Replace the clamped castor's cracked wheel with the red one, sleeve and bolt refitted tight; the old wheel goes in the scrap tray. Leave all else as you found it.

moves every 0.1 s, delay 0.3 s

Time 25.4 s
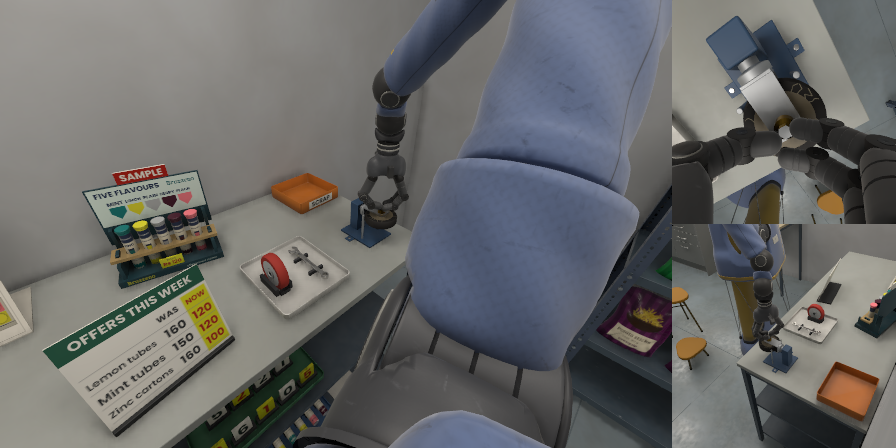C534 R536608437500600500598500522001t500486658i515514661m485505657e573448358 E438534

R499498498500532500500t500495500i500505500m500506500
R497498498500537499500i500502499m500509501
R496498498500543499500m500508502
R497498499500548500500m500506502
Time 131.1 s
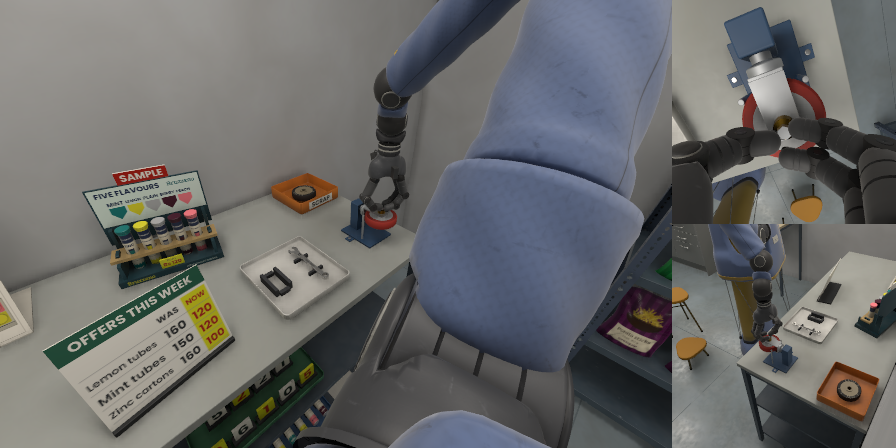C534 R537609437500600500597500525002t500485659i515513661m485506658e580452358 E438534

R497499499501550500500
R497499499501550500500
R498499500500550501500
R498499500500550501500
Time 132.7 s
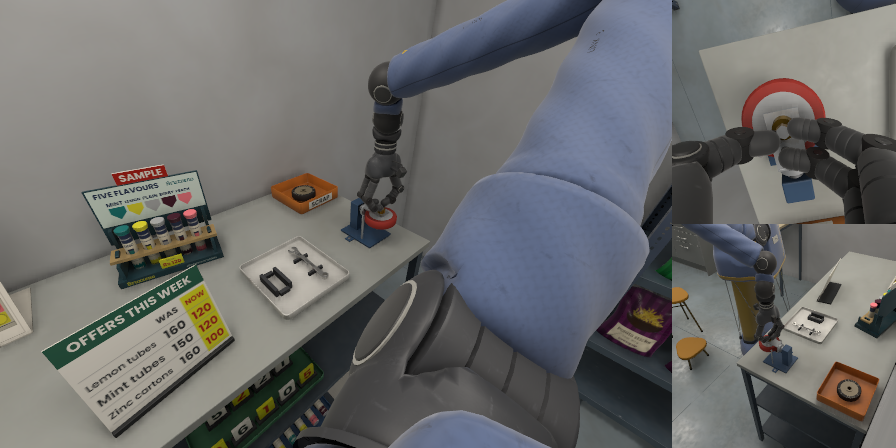C534 R535609440500600500407500462002t500485659i515512661m485506658e605479365 E438534

R502500497500550500500
R502499497500550500500
R501499496500548500500
R501500496500544500500t500505497i500495497
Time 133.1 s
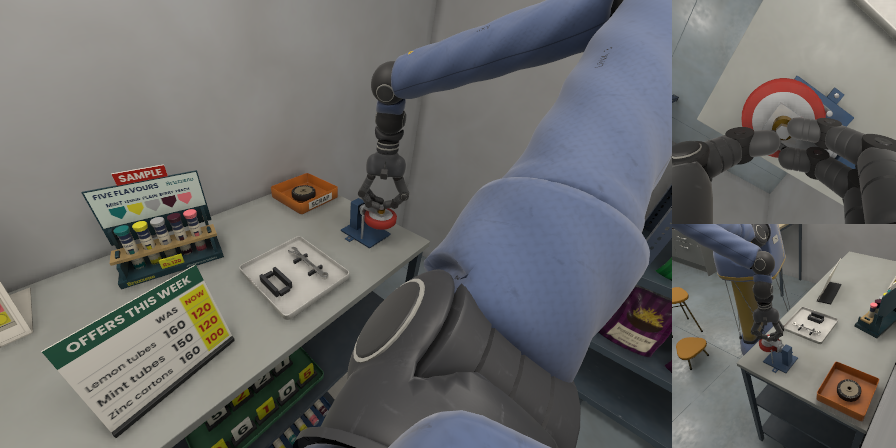C534 R536609440499600500406499535002t500485659i515512661m485506658e610486366 E438534

R500499497500529500500t500501499i500498499e499502502
R499499498500509500500t500499500i500501500m500501500e494492501
R498499499500483500500t500497500i500502500m500503500
R498499501500462500500t500496500i500504500m500504500
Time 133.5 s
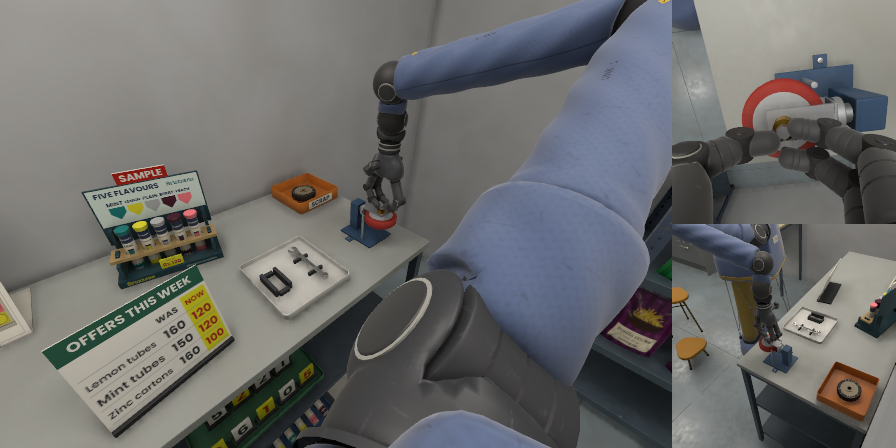C534 R537609439499600500452499588002t500485659i515513661m485506658e614491366 E438534

R498499501500453500500t500495500i500505500m500506500
R498499501500451500500m500508501
R498499500500451500500t500500499m500507502
R497498499500451500500i500501499m500505502
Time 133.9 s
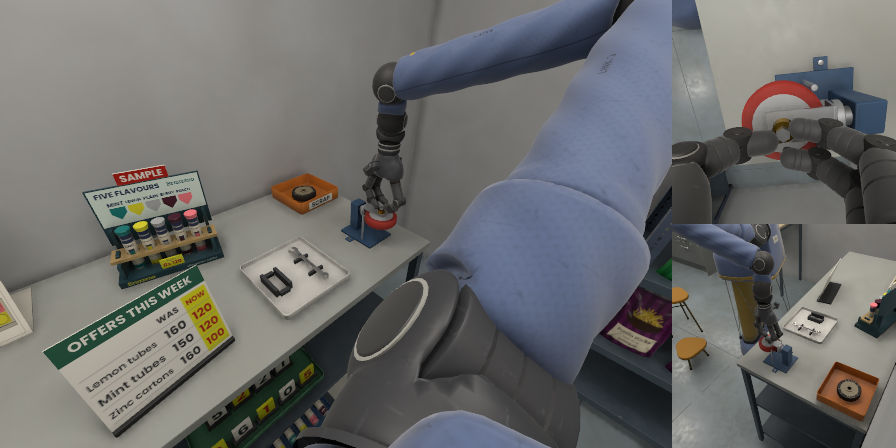C534 R537609439499600500437499578007t500482659i515514661m485508658e612487366 E438534

R497498499500450500500i500500499
R497498498500449500500t500501500e486485500
R497498498500450500500m500501500
R497498497501450500500
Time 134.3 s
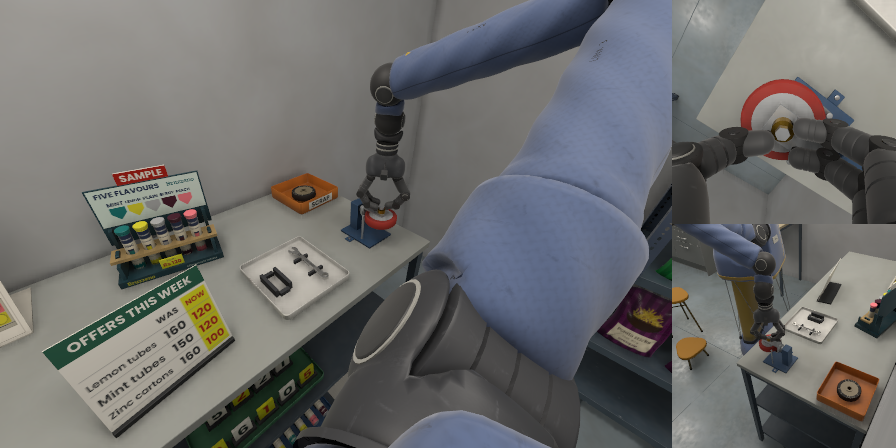C534 R536610440500600500401500516015t500480659i515518661m485516659e607481366 E438534

R498498496500450501500
R499498495500449500500
R500498496500449500500
R499498496500450500500
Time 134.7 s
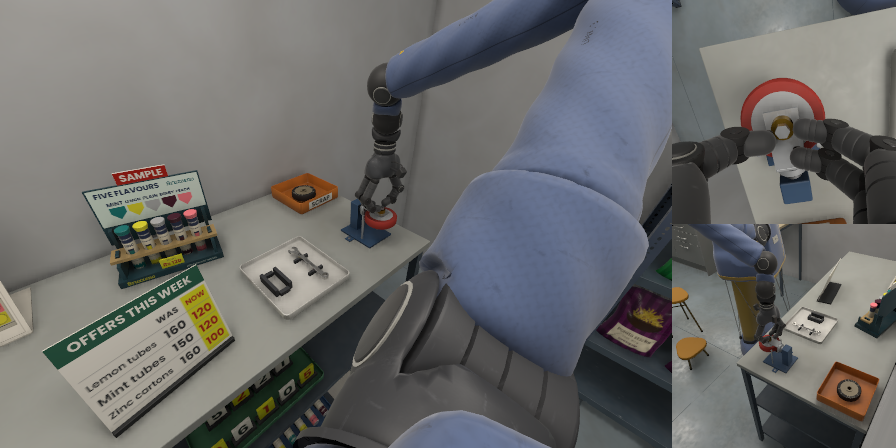C534 R535609440500600500418500443014t500481659i515518660m485517660e601474365 E438534

R500498496500450500500
R501498495500450500500e485485497
R501499495500450501500e484485497
R502498496500450501500e485486497
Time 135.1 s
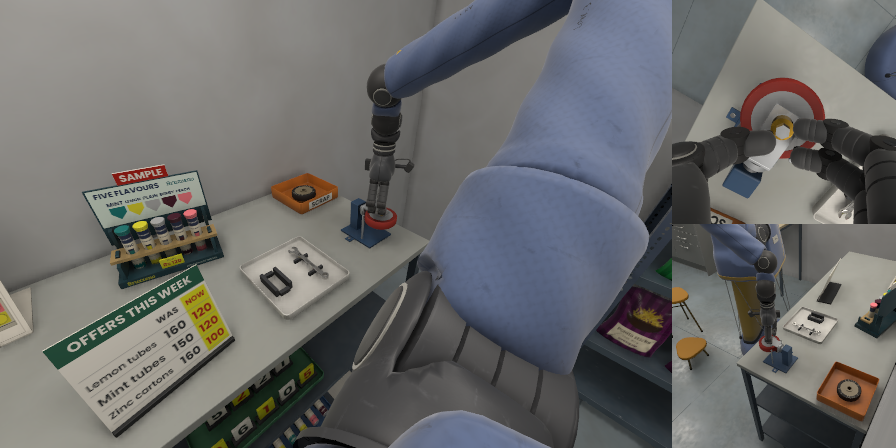C534 R534609438500600500480500402014t500481659i515518660m485517660e596467363 E438534

R503498496500450500500e485488499
R504498497500449500500e484489499
R504499497500449500500
R504498498500450500500
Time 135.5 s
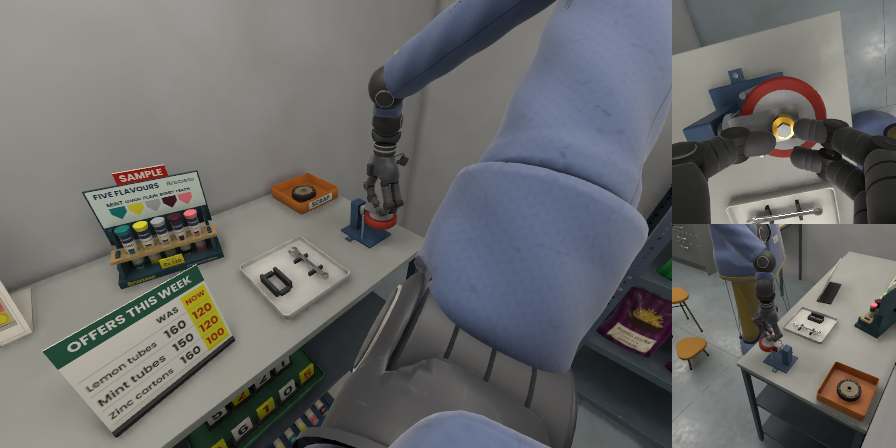C534 R534609437500600500552500415014t500481659i515518660m485517660e589459361 E438534

R504498498500450500500
R504498498500450500500
R503498499500450500500t500501500i500499500
R503498500500450500500t500505500i500495500m500495500
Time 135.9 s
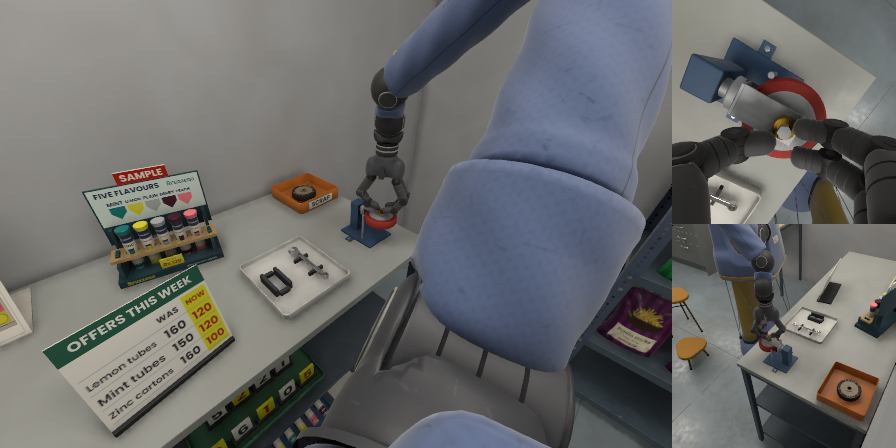C534 R536609436500600500597500474014t500481659i515518660m485517660e581453359 E438534

R504498501500450500500
R503498501500457500500t500504500i500495500
R502499500500477500500t500499500i500495500m500495500
R501498499500493501500i500499500
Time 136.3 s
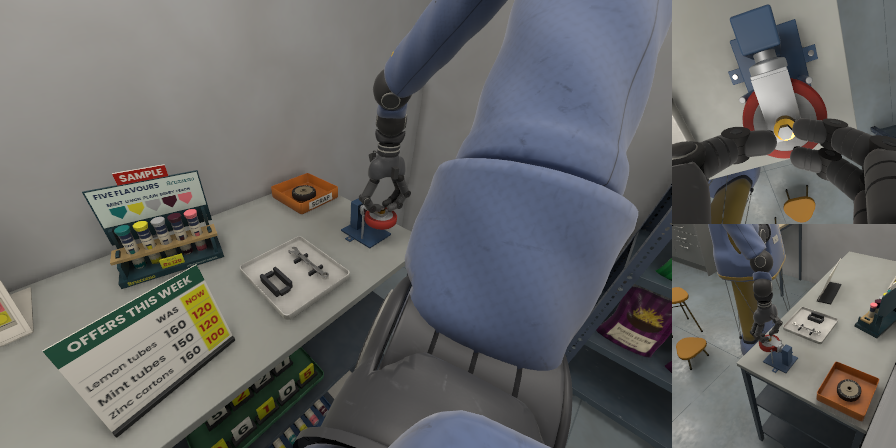C534 R537609437500600500588500548012t500482659i515516660m485517660e573448358 E438534

Ri500500499m500495500
Rt500501500i500498499m500500499
R499499498500508500500t500505498i500495498m500499499
R498499497500527500500t500509495i500492496m500496497
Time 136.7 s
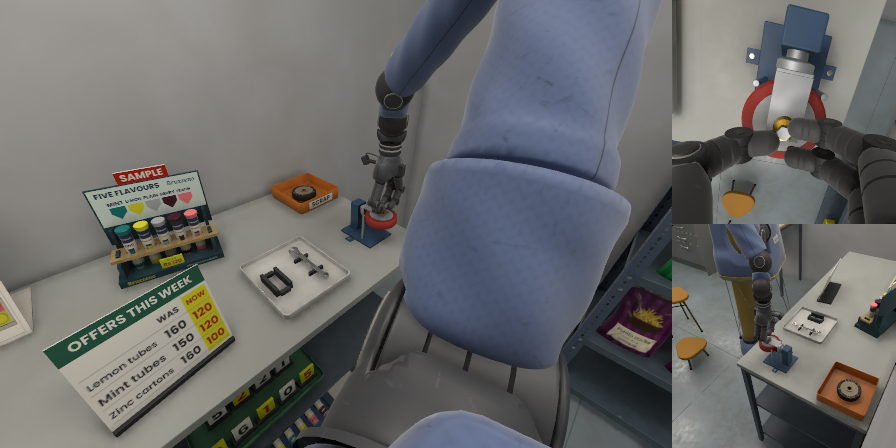C534 R538609437500600500562500578005t500484659i515513661m485511660e568445357 E438534

R498499496500543500500t500511493i500489494m500493496
R498499497500550500500t500511493i500488494e519513506
R498499497500550500500t500512493i500487493m500495498
R497499497501550500500i500486493
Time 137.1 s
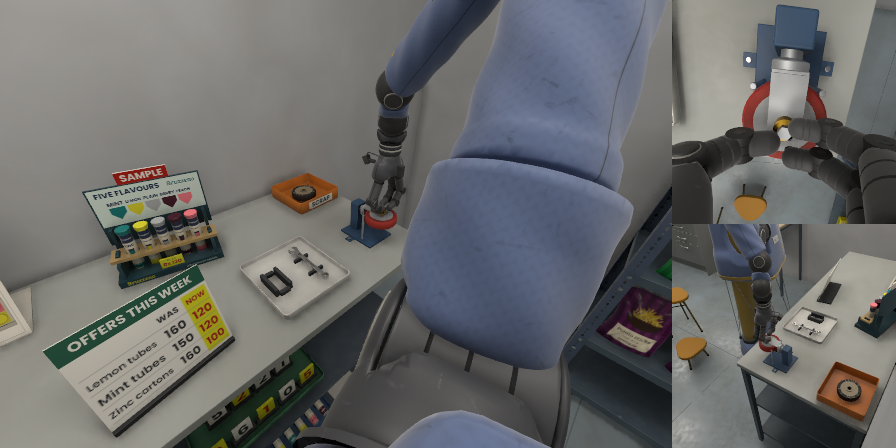C534 R537609437499600500575500566003t500485659i515513661m485508659e571447358 E438534

R497499498500550500500
R497499498500550500500t500512493i500485493
R497499498500549500500
R497499499500549500500
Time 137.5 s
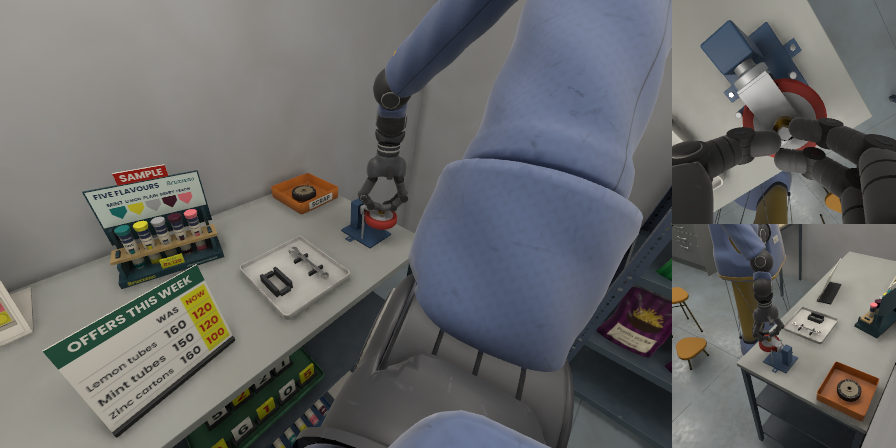C534 R536609436500600501600500497000t500486659i515514661m485501655e579451358 E438534

R498500499500550500500
R498500500500550500500
R498500500500550501500
R498500500500550501500
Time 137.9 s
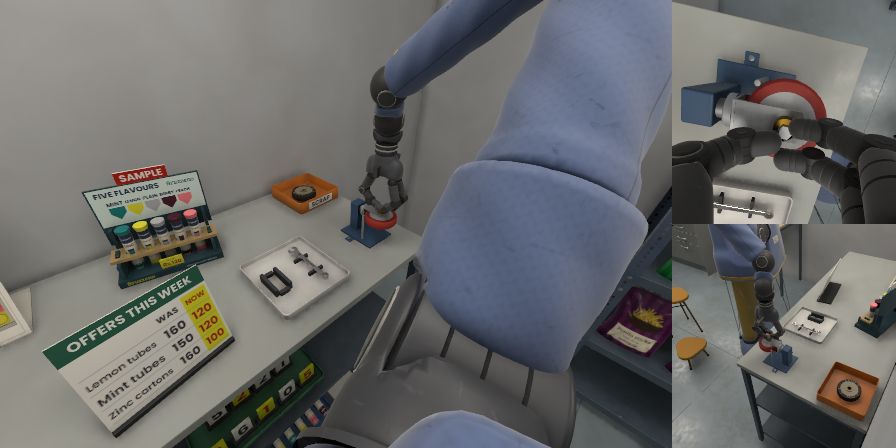C534 R535609437500600500572500430000t500486659i515513662m485501655e587458360 E438534

R499500500500550500500
R499500500500550500500e511517509
R500500500500549500500
R500500500500549500500
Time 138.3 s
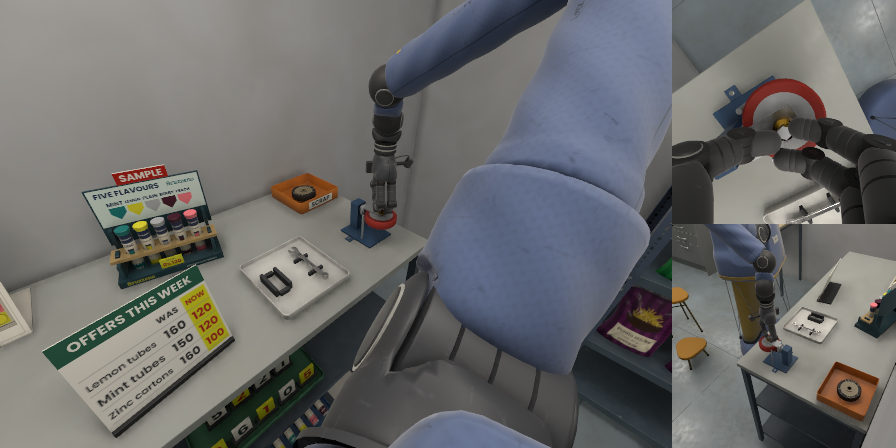C534 R534609438499600500505500400000t500486659i515513662m485501655e595465362 E438534

R500500500500550500500
R501500500501550501500
R501500500501550501500
R501500499500550500500
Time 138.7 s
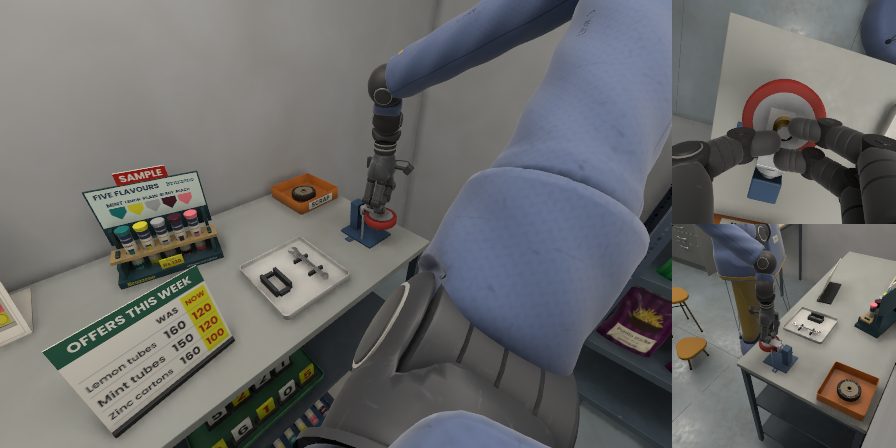C534 R535609439500600500436500423000t500486660i515513662m485501655e600471364 E438534

R501500499500549500500
R501500498500549500500
R501500498500550500500
R501500497500550500500
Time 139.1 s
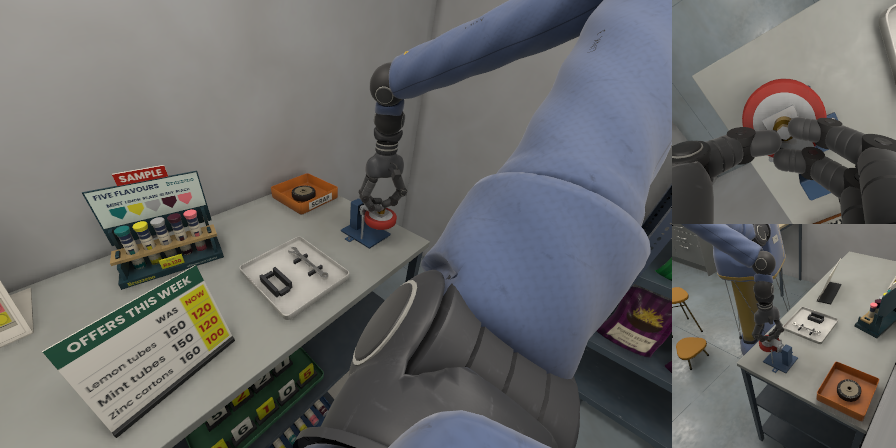C534 R536609440499600500401500488000t500486660i515513662m485501655e605479365 E438534

R501500497501549500500
R501500497501549500500
R501500497500548500500
R500500496500548500500
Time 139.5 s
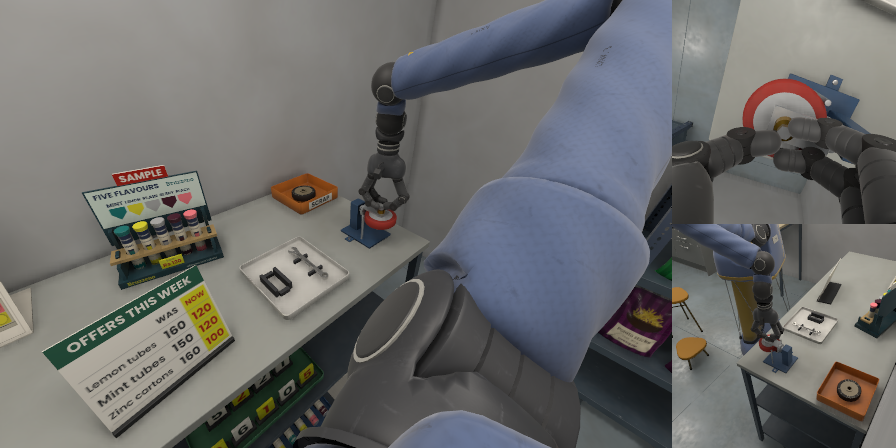C534 R537609440500600500419500559000t500486660i515513662m485501655e610485366 E438534

R500500496500548500500
R499500497500540500500
R499500498500522500500
hold
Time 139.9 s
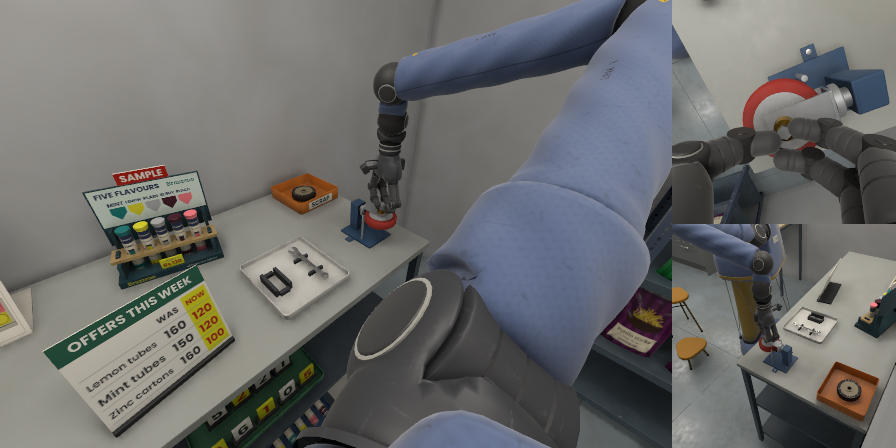C534 R538609439500600501478499598000t500486660i515513662m485501655e614491366 E438534

R500499499500495500500
hold
hold
hold
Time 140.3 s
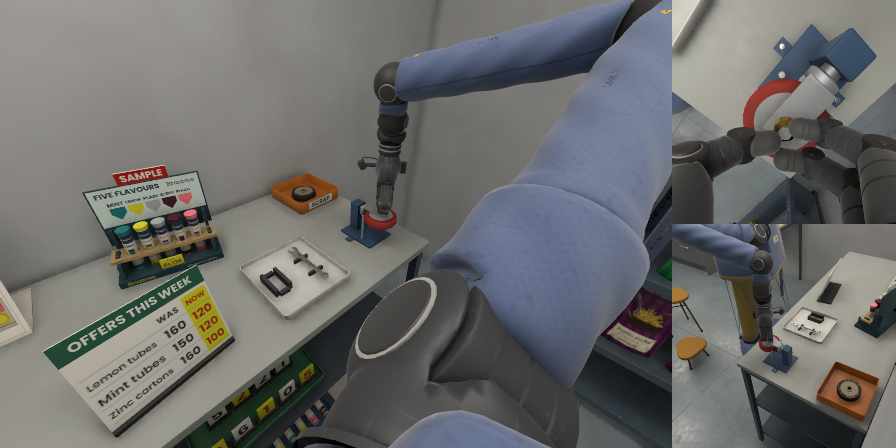C534 R538609438500600500515500599000t500486660i515513662m485501655e616494367 E438534

hold
R501498499t500506496i500492496e496497502
R501497499500499500500t500499500i500499500e494491500
R501495499500498500500t500498500i500502500m500502500e492487499
R501490499500497500500t500497500i500503500m500503500e492486497
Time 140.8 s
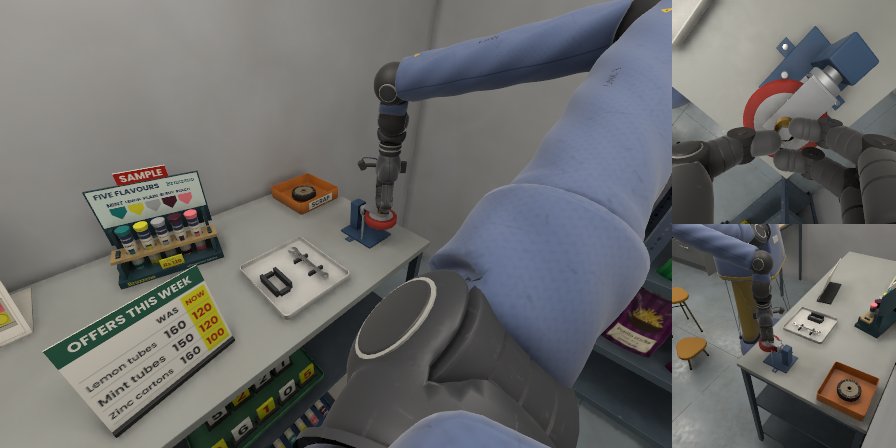C534 R538609438499600500510500599000t500486660i515513662m485501655e616493366 E438534

R500482499t500496500i500505500m500505500e494487496
R500477498t500493499i500508499m500514502
R500479498t500495499i500505498m500515503
R500485499m500512504
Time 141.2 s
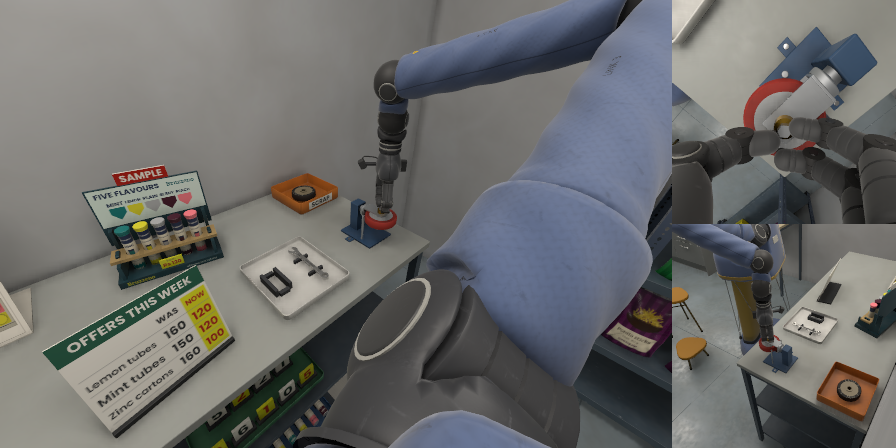C534 R538608438500600500508500600002t500484660i515515662m485502655e613487365 E438534

R500492500i500500499
Rm500503502
hold
Rt500501500
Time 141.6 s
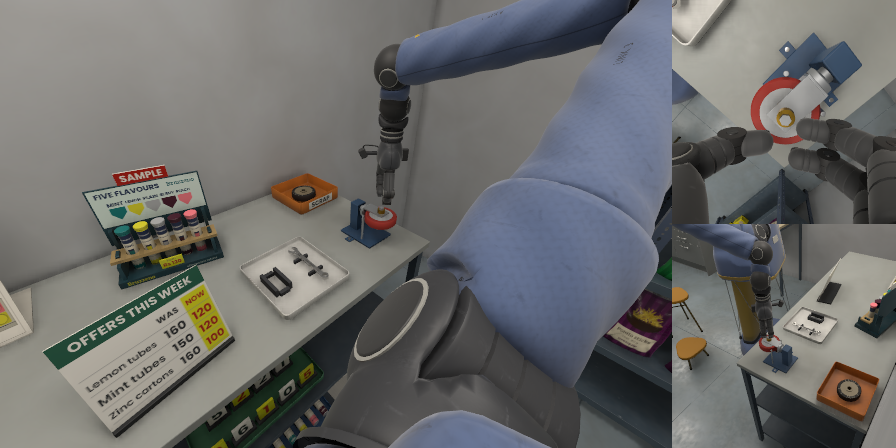C534 R538600438500600500507500600017t500478659i515521661m485515658e613483362 E438534

hold
Rm500501500
hold
R499499498
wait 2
R500498499
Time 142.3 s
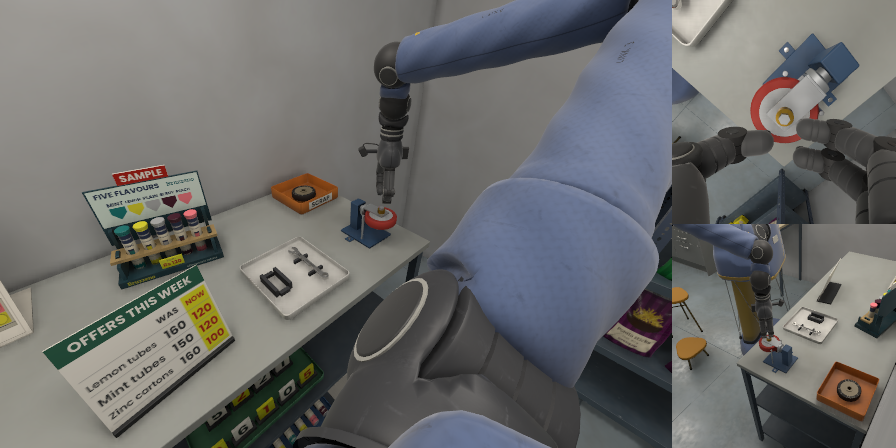C534 R538599438499600500507500600020t500479659i515521660m485520660e612483362 E438534

hold
Rt500497503i500502503m500503503
Rt500483514i500517513m500517513
Rt500459521i500542520m500543520
Rt500442515i500557515m500557515
Rt500449504i500550504m500550504
Rt500471497
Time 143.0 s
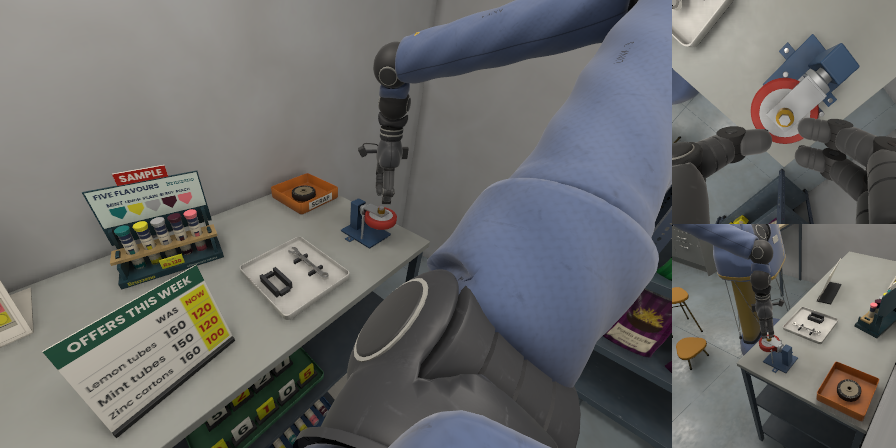C534 R538599438499600500507500600029t500474664i515525665m485525665e612483362 E438534

Rt500487496i500513497m500513497
hold
Rt500497499
R499499498500496500500t500508500i500492500m500491500
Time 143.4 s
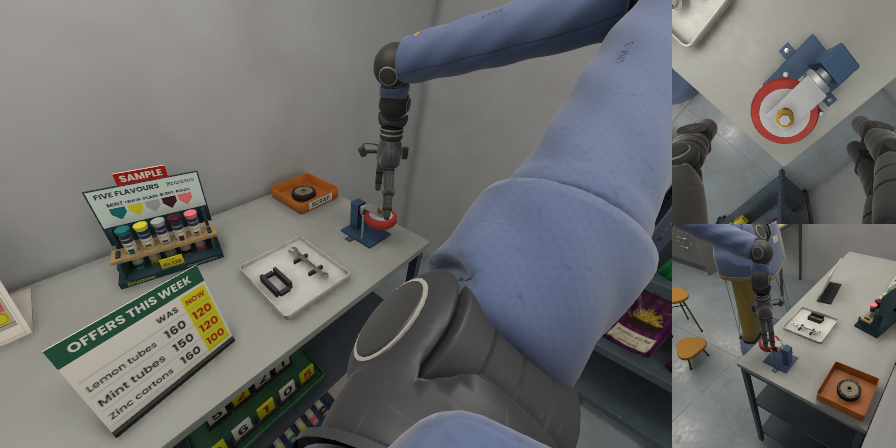C534 R538599438499600500507500600151t500412678i515586680m485586679e612483362 E438534

R497499496500489500500t500513500i500488500m500488500
R494498495500479500500i500489500m500489500
R491498493500469500500t500509499i500490499m500489499
R489498491500464500500t500507500i500490500m500489500
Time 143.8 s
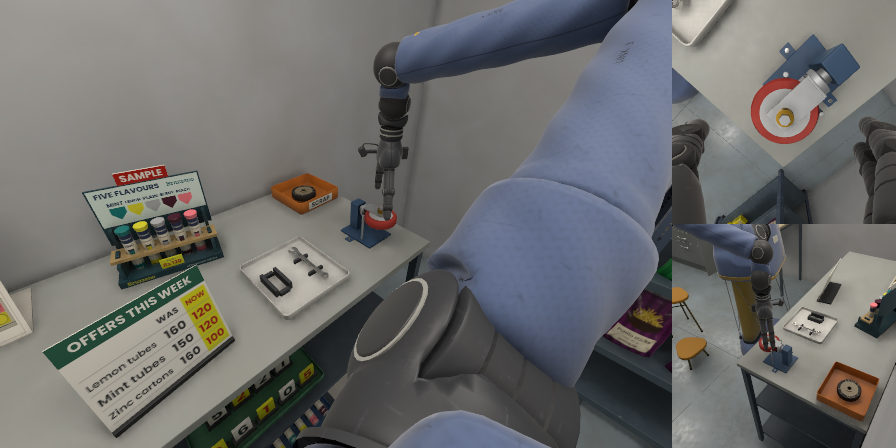C534 R538599438499600500506500600152t500408677i515590678m485590678e612483362 E438534

R489498491500462500500t500506500i500490500m500489500
R489498492500462500500t500506500i500489500m500488500
R490499491500462500500t500507500i500489500m500488500
R490499491499462500500t500508500i500489500m500488500e490491502
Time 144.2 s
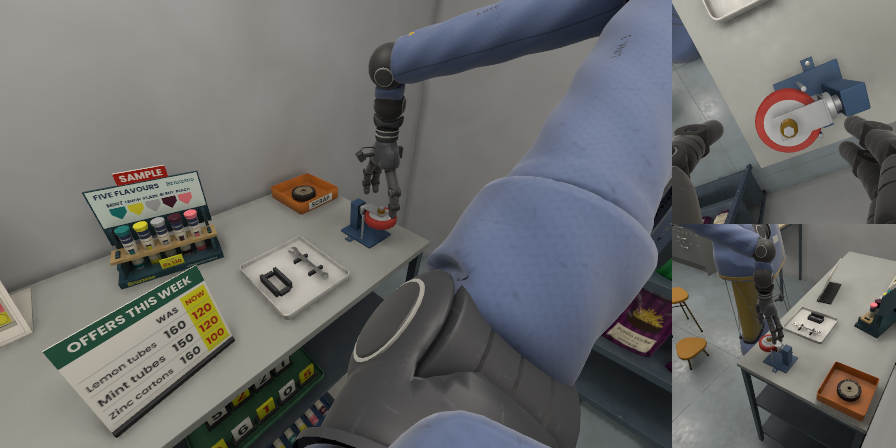C534 R534599435500600500464500593125t500425677i515572678m485571678e610480362 E438534

R489498492499462500500t500508500i500489500m500488500e489490502
R489498491500462500500t500508500i500489500m500488500e490492502
R489499491500462501500t500509500i500489500m500488500e492493501
R489498491500462501500t500509500i500488500m500488500
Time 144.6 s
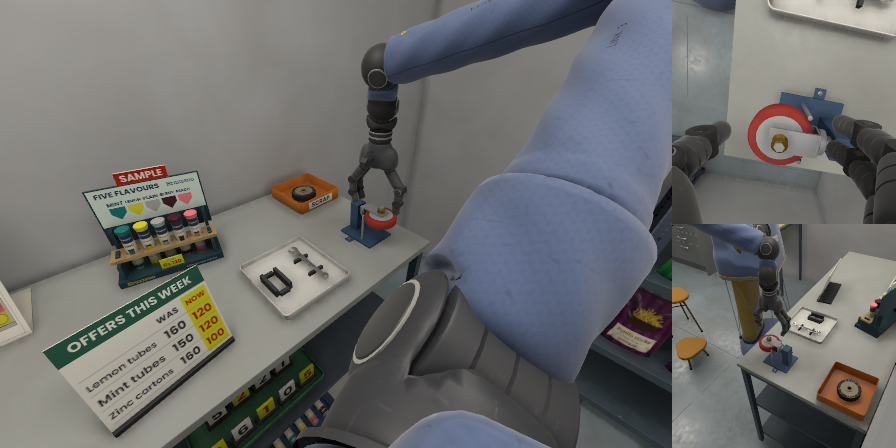C534 R529599432500600500419500558103t500433677i515559678m485557678e606476362 E438534

R490498491500462500500t500509500i500488500m500488500
R490499491499462500500t500509500i500488500m500488500
R489499491499462500500t500511500i500487500m500488500
R489498491500462501500t500512500i500488500m500495500
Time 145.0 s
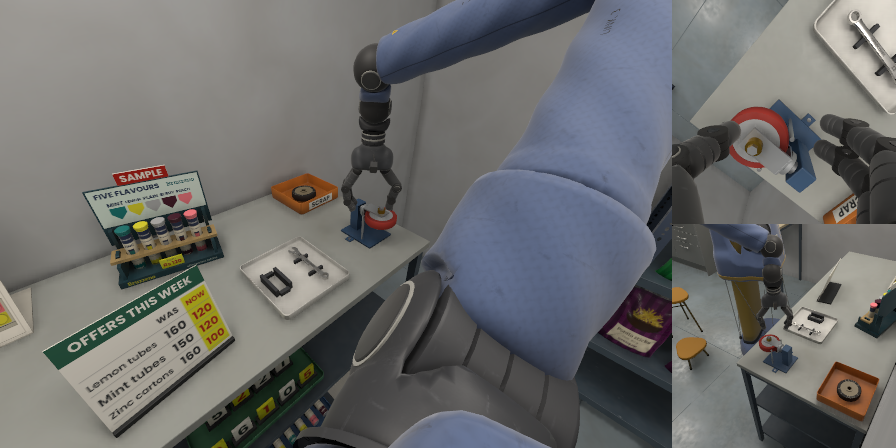C534 R524599429500600500400500504079t500443677i515546678m485543678e602471362 E438534

R489498491500462501500t500512500i500494500m500495500
R490498491500462500500t500512500i500496500e488491501
R490498491500462500500t500512500e487490501
R489498491500462500500t500504499i500495499m500495499e489492501
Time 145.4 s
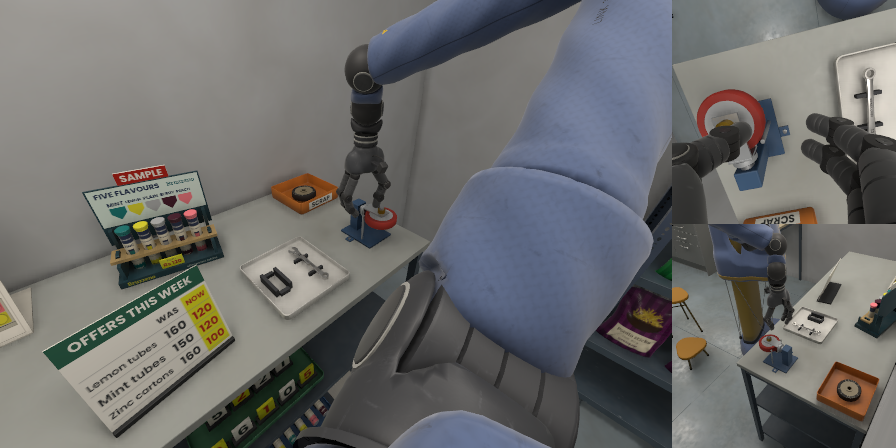C534 R520599426500600500414500449052t500456677i515531679m485530678e598467362 E438534

R489499491499462500500t500503500i500499500m500499500e491494502
R490499491499462500500t500505499i500497499m500497499e490494501
R490498491500462501500t500510497i500494498m500494498e498502504
R490498491500462501500t500502500i500501500m500501500e506512508
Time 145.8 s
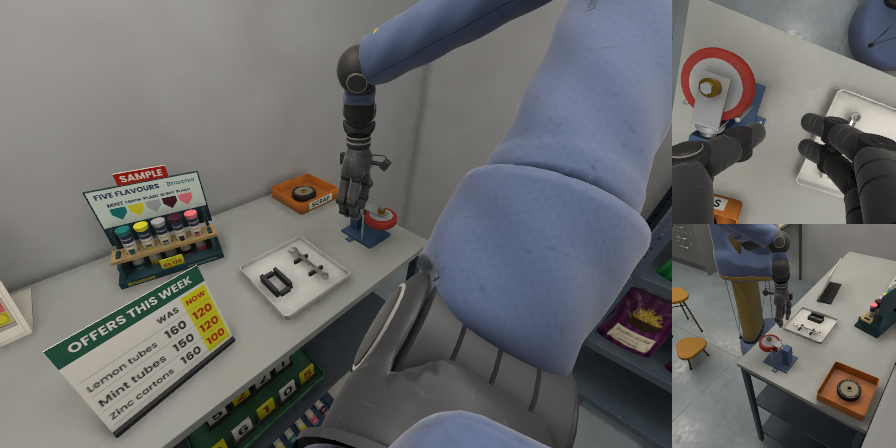C534 R515599422501600500456500410035t500469677i515526678m485526678e593463361 E438534

R490499491500462500500t500498501m500503501e502508508
R490499491500462500500e493499504
R489498490499462500500
R489498490499462500500
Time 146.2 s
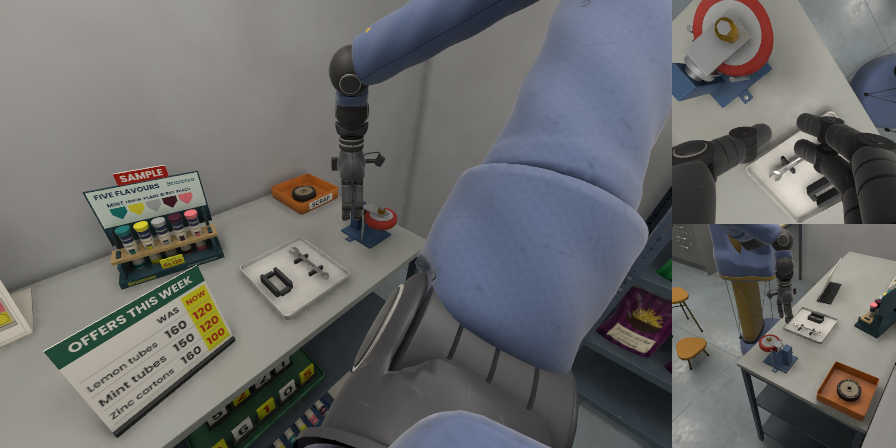C534 R510599419500600500512500401024t500476675i515522677m485522677e592463362 E438534

R490498491500462501500e498504505
R490498491500462501500e506513509
R491499491500462500500e502510509
R490499492500462500500e494500505
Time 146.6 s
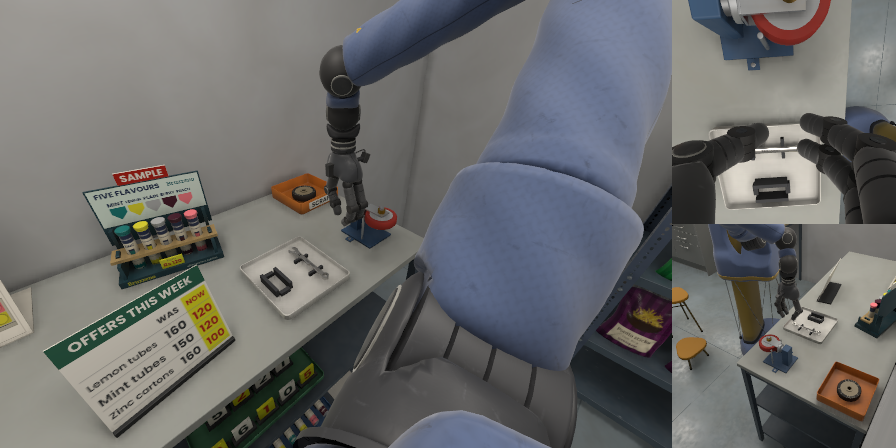C534 R506600416501600500564499423031t500472676i515526678m485526678e587460363 E438534

R489499491499462500500e490495503
R489500491499464500500e490496503
R490502491500468500500e491498504
R491506492500474501500e493501506
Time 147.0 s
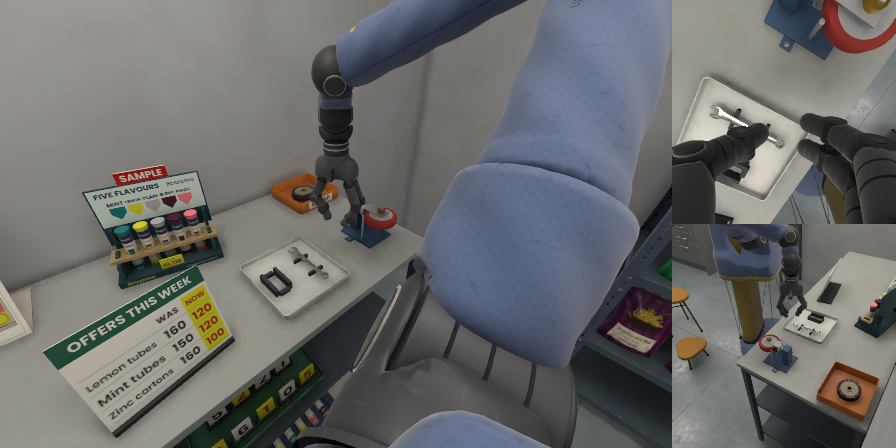C534 R501600412500600500596500471031t500472676i515526678m485526678e587462365 E438534

R492510492500480501500
R492514492500486500500
R492517493500491500500
R491520493
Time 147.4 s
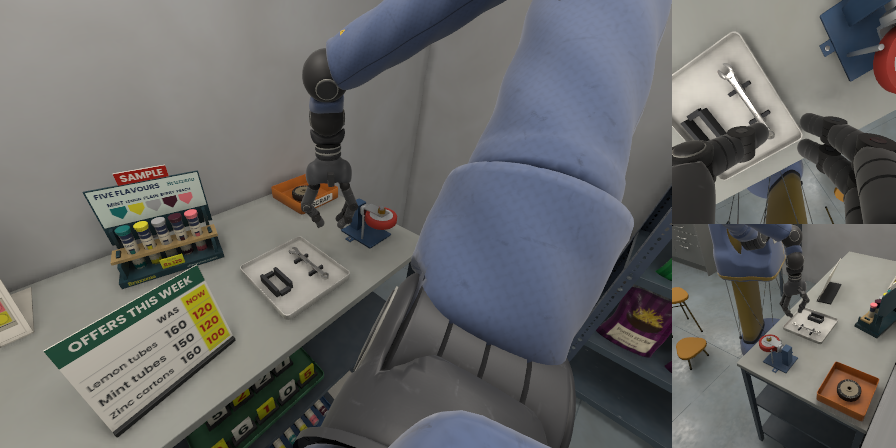C534 R497601409501600500598499518031t500472676i515526678m485526678e583460366 E438534

R492522492500499501500
R494520493
R495515495
R497508496500500500500
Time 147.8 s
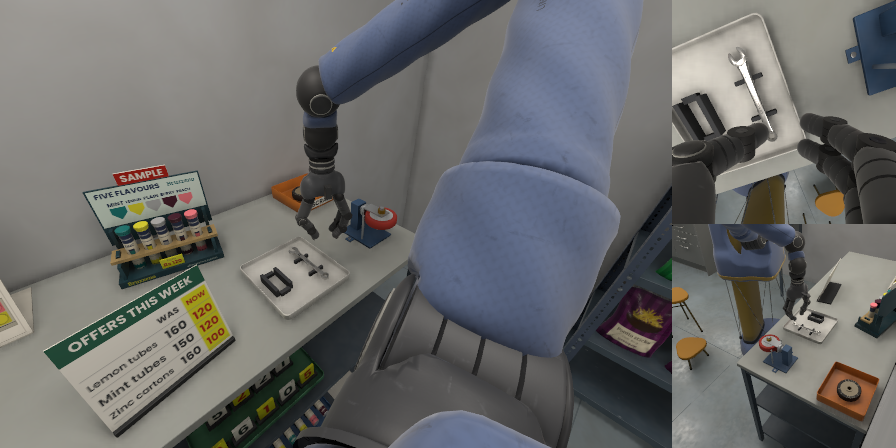C534 R493609407501600500594499533031t500472676i515526678m485526678e579463372 E438534

hold
R500499498
hold
hold
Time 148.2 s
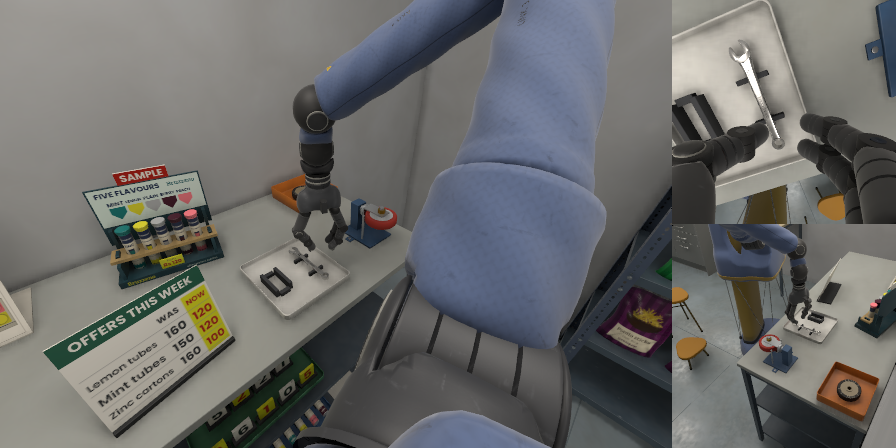C534 R491617405500600500594500533031t500472676i515526678m485526678e577467377 E438534

R501503495
R502508490
R503514484
R504519480
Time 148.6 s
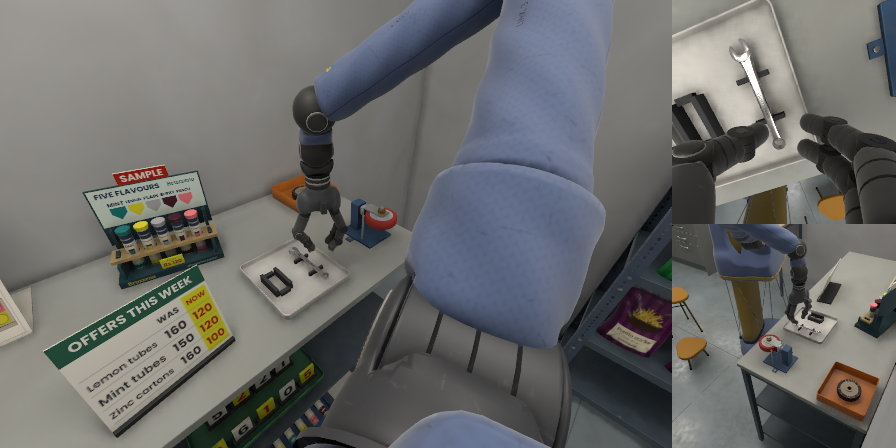C534 R490617405500600500594500533031t500472676i515526678m485526678e577468377 E438534

R504521479
R504521480500499500500
R503518486
R501514492
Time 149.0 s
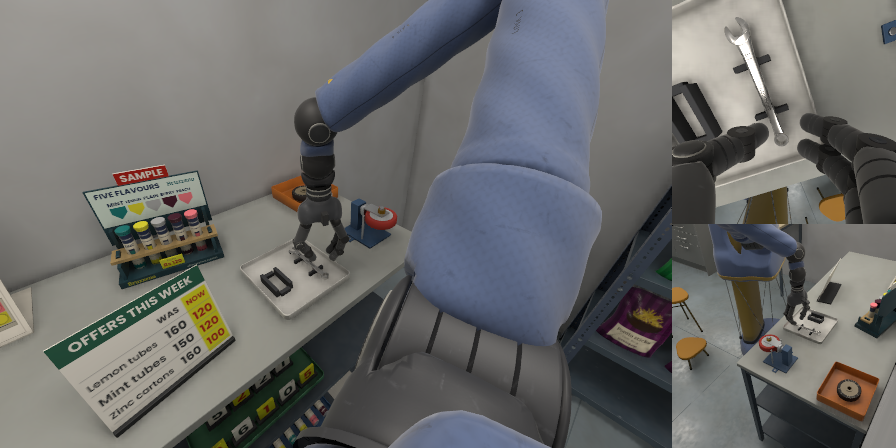C534 R491623399500600500594500533031t500472676i515526678m485526678e577471380 E438534

R500509496
R500505498e499504504
hold
R500499499
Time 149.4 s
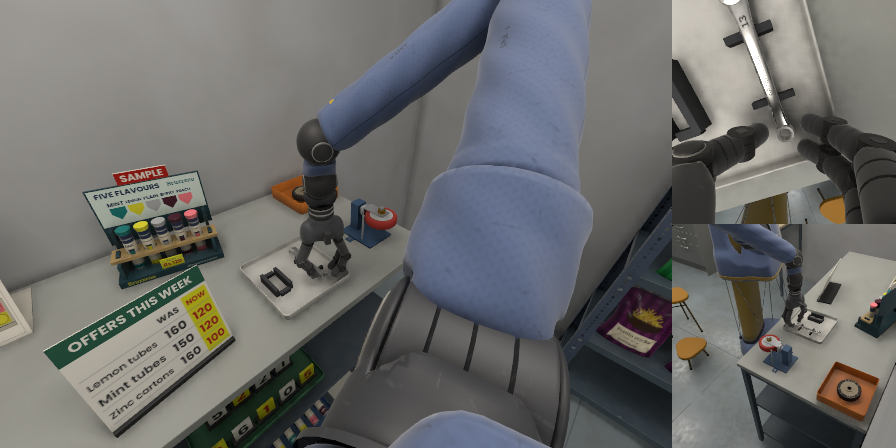C534 R493632393500600500594500534031t500472676i515526678m485526678e576476384 E438534

hold
hold
R501500499
R500502499
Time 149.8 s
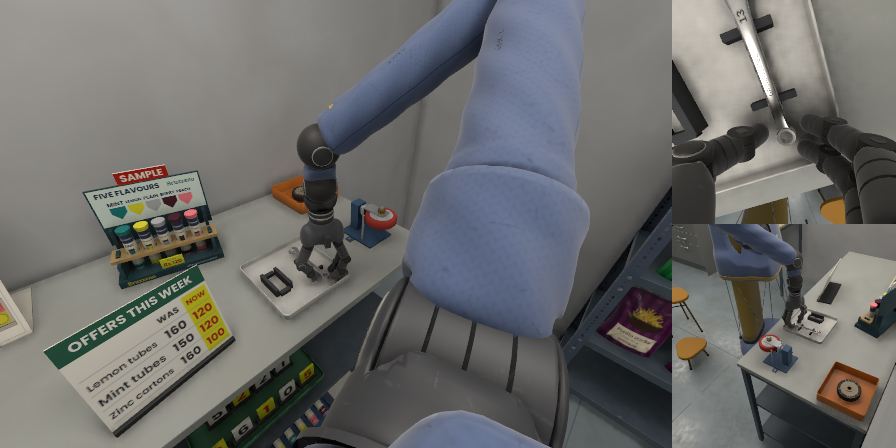C534 R492633393500600500594500534031t500472676i515526678m485526678e576477385 E438534

R500504499
R500505499
R500498499
hold
R500499499
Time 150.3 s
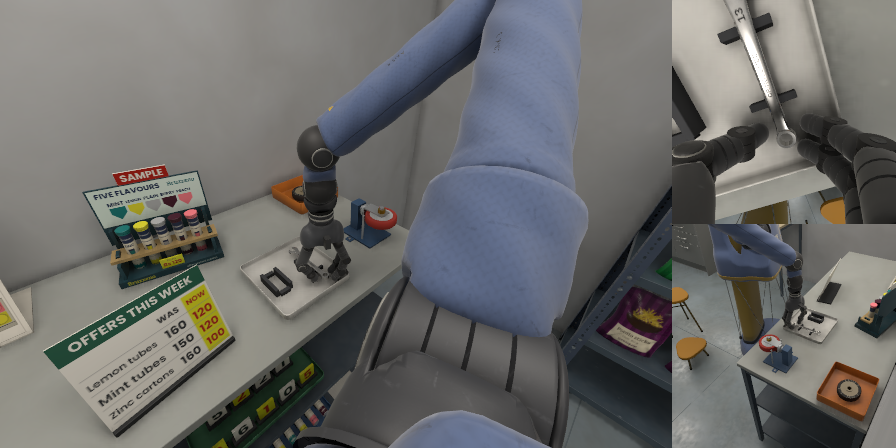C534 R492634393500600500594500534031t500472676i515526678m485526678e575478386 E438534

hold
hold
hold
Rt500503500i500497500m500497500
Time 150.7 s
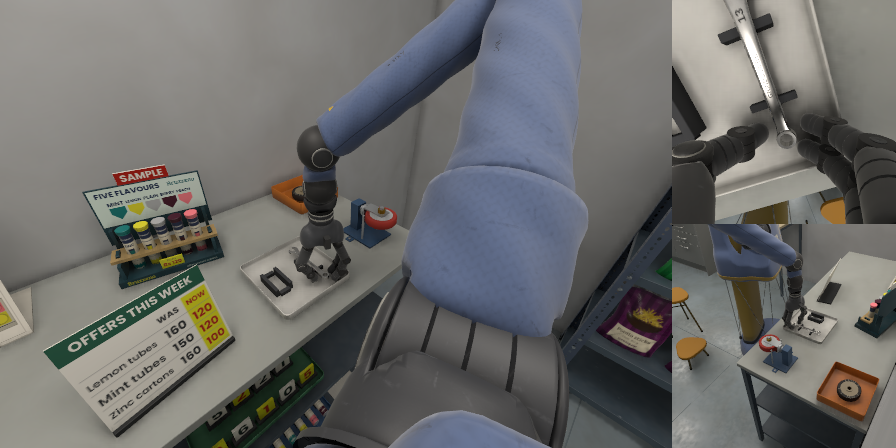C534 R492634393500600500594500534032t500472676i515526678m485526678e576478386 E438534

Rt500505500i500495500m500495500
Rm500495500
Rt500505500i500495500m500495500
Rt500505500i500495500m500495500
Ri500495500m500495500
Rt500504500i500495500m500495500
